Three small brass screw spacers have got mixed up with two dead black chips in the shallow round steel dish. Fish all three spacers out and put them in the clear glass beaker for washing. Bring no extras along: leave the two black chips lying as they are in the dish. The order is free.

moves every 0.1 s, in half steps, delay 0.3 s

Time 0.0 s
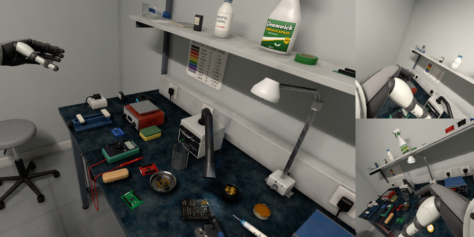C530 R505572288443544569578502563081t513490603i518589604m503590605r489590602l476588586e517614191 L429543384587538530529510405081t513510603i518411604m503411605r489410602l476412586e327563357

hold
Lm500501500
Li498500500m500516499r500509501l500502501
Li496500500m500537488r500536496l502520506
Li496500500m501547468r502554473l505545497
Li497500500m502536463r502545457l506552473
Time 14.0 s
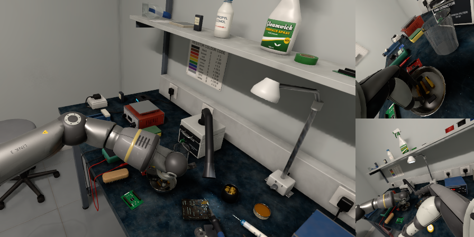C530 R505572288443544569578502563081t513490603i518589604m503590605r489590602l476588586e517614191 L498654395500600500557500418016t512481604i513441605m506463560r492466554l482467548e435589378

L506446509500512500500
L512440518500524500500
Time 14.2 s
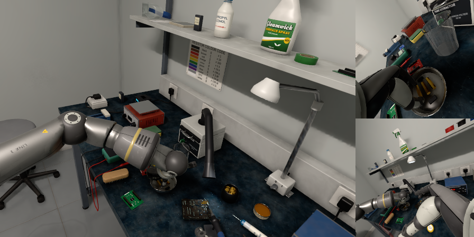C530 R505572288443544569578502563081t513490603i518589604m503590605r489590602l476588586e517614191 L498651396500600500557500418016t512481604i513442605m506463560r492466553l482467548e435588378

L518440531500532500500
L524446542500536500500
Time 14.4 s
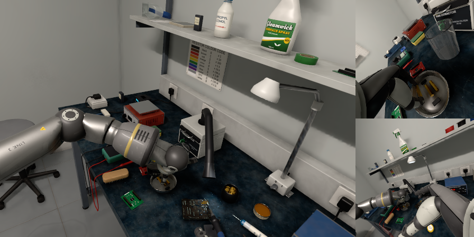C530 R505572288443544569578502563081t513490603i518589604m503590605r489590602l476588586e517614191 L498646396500600500554500416016t512481604i513442605m506463559r492466553l482467548e434585378

L530458551500536500500
L533468557500536500500
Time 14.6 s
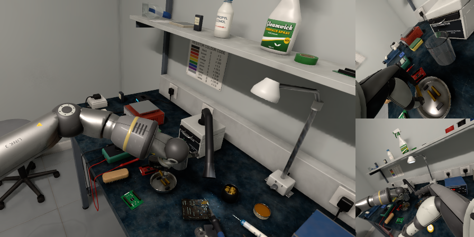C530 R505572288443544569578502563081t513490603i518589604m503590605r489590602l476588586e517614191 L500639399500600500544500410016t512481604i513442605m506463559r492466553l482467548e432581379

L536480560500538500500
L538486562502538500500
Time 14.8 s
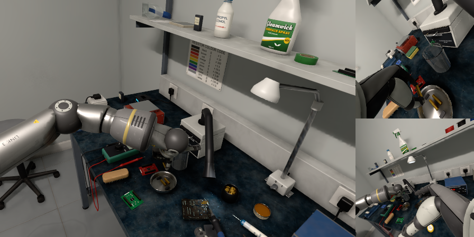C530 R505572288443544569578502563081t513490603i518589604m503590605r489590602l476588586e517614191 L502635403500600500534500406016t512481604i513442605m506463559r492466553l482467548e432580379

L538494562502536500500
L536500560500536500500
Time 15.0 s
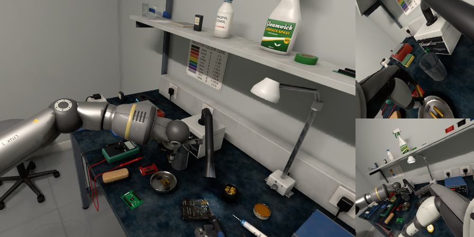C530 R505572288443544569578502563081t513490603i518589604m503590605r489590602l476588586e517614191 L507632411500600500517500402016t512481604i513442605m506463559r492466553l482467548e432580378

L531504553500532500500
L527504544500526500500
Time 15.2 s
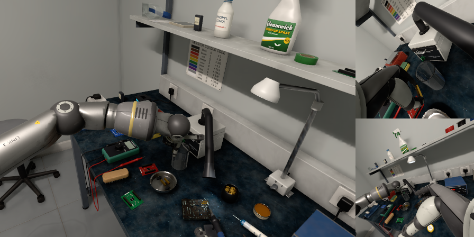C530 R505572288443544569578502563081t513490603i518589604m503590605r489590602l476588586e517614191 L511631418500600501504501400016t512481604i513442605m506463559r492466553l482467548e434581377

L518504529500516500500
L511504516502510498500
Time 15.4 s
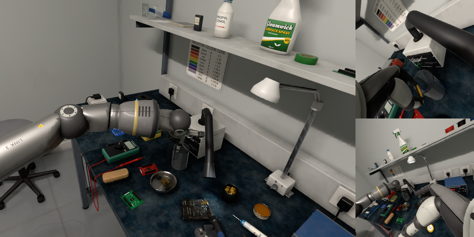C530 R505572288443544569578502563081t513490603i518589604m503590605r489590602l476588586e517614191 L514631424500600500492500400016t512481604i513442605m506463559r492466553l482467548e436584376

L503502507
hold
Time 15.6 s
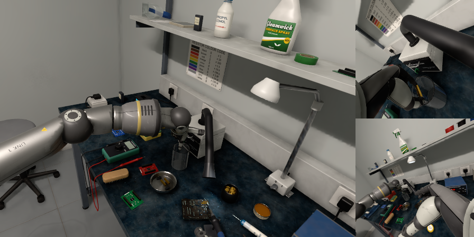C530 R505572288443544569578502563081t513490603i518589604m503590605r489590602l476588586e517614191 L517631428499600500485500401016t512481604i513442605m506463559r492466553l482467548e439586374

hold
hold
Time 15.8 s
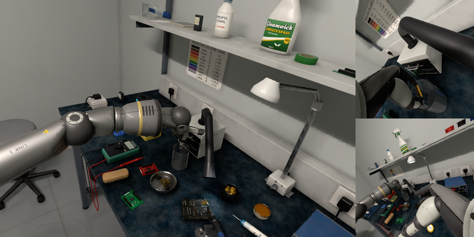C530 R505572288443544569578502563081t513490603i518589604m503590605r489590602l476588586e517614191 L517632429500600501483501401016t512481604i513442605m506463559r492466553l482467548e439586375

L500506502
L500514500
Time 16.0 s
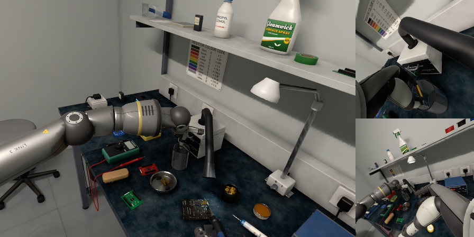C530 R505572288443544569578502563081t513490603i518589604m503590605r489590602l476588586e517614191 L517632429500600501483501401016t512481604i513442605m506463559r492466553l482467548e439586375

L500518500
L500518500
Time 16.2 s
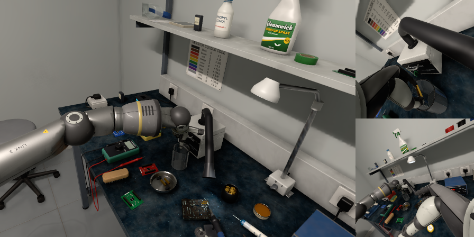C530 R505572288443544569578502563081t513490603i518589604m503590605r489590602l476588586e517614191 L517632429501600501483501401016t512481604i513442605m506463559r492466553l482467548e439586375

L500514500
L500510500t501497500i500502500l500500499
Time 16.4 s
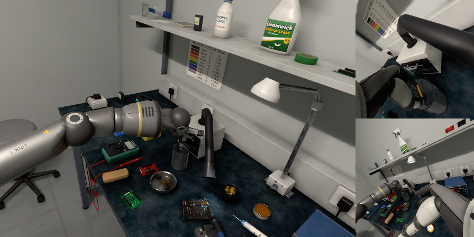C530 R505572288443544569578502563081t513490603i518589604m503590605r489590602l476588586e517614191 L517634429500600501483501401016t512481604i513442605m506463559r492466553l482467548e439587375

Lt500499500i500501500l500500499
L500502500t500501500i500499500l500500501
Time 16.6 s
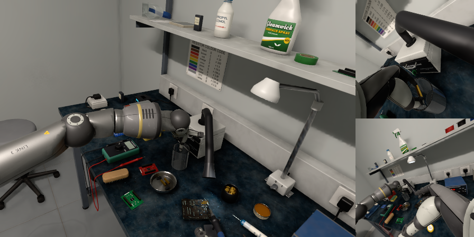C530 R505572288443544569578502563081t513490603i518589604m503590605r489590602l476588586e517614191 L517636429500600501483501401016t512481604i513442605m506463559r492466553l482467548e439588375

Ll500500501
Lt500501500i500499500
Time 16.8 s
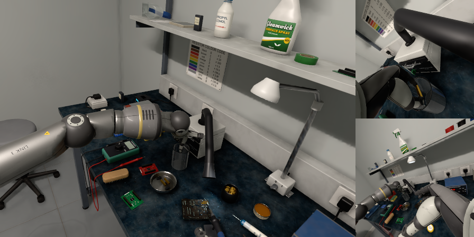C530 R505572288443544569578502563081t513490603i518589604m503590605r489590602l476588586e517614191 L517636429500600501483501401016t513481604i513441605m506463559r492466553l482466547e439588375

Lt500501500i500499500
L500498500t500501500i500499500
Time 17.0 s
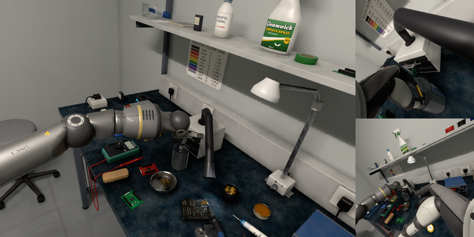C530 R505572288443544569578502563081t513490603i518589604m503590605r489590602l476588586e517614191 L517636429500600501483501401018t512482604i513440605m506463559r492466553l482467548e439588375

L500486500i500498500m500500501r500500501
L500474498m500500502r500500502l500500501
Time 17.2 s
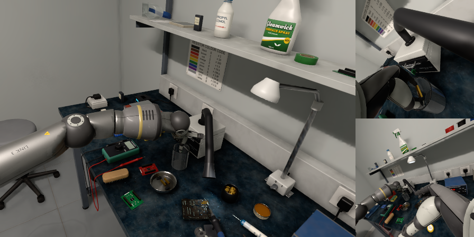C530 R505572288443544569578502563081t513490603i518589604m503590605r489590602l476588586e517614191 L517636429500600501483501401018t512482604i513440605m506463559r492466553l482467548e439588375

L493470487500492500500t500502500i500498500
L486474472500482500500m500500502r500500502
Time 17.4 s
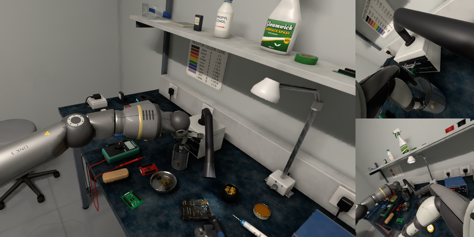C530 R505572288443544569578502563081t513490603i518589604m503590605r489590602l476588586e517614191 L517635429500600501483501401019t512483604i513439605m506463560r492466553l482467548e439588375

L480484459500472500500i500499500
L478498449498466502500
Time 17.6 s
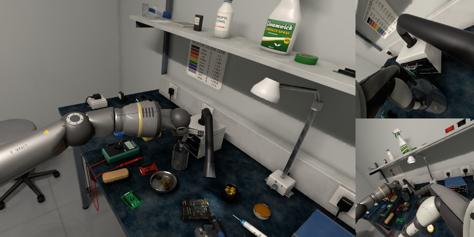C530 R505572288443544569578502563081t513490603i518589604m503590605r489590602l476588586e517614191 L517632428500600501485501401020t512483604i513438605m506463561r492466554l482467549e438586375

L477508445498462502500
L478516447500462500500e501488496
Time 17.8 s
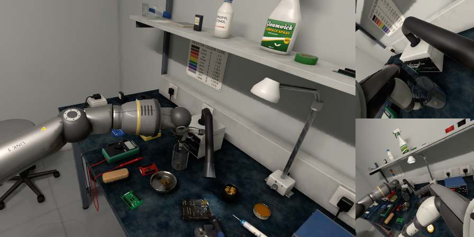C530 R505572288443544569578502563081t513490603i518589604m503590605r489590602l476588586e517614191 L515630423501600501495501400022t512484604i513437605m506463562r492466555l482467549e437583376

L476522450500462500500
L478528451500462500500
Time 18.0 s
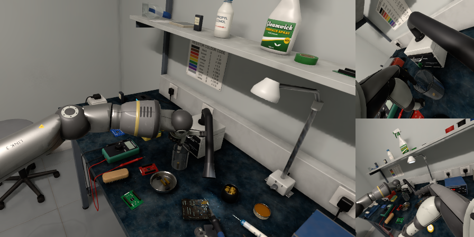C530 R505572288443544569578502563081t513490603i518589604m503590605r489590602l476588586e517614191 L512631417500600500509500400022t512485604i513437605m506463562r492466555l482467549e436582376

L481538455500462500500
L484540460500464500500
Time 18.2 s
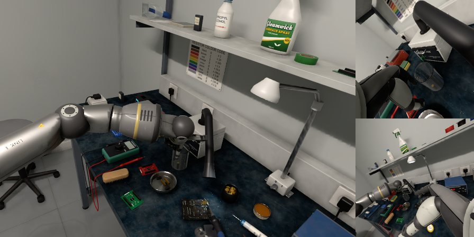C530 R505572288443544569578502563081t513490603i518589604m503590605r489590602l476588586e517614191 L510633412500600501523501403022t512485604i513437605m506463562r492466555l482467549e436581375

L486538468498466500500
L487536476498470500500
